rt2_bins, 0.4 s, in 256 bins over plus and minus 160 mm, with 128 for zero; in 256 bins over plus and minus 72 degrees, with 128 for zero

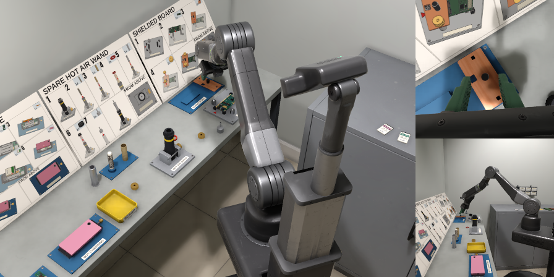R 807 -57 59, 49 6 -87, 12 -99 0, 41. Base. Camera -860 496 1385, 69 -23 -69, -31 -95 1

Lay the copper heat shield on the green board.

0 128 128 126 129 128 128 195 128 128 128
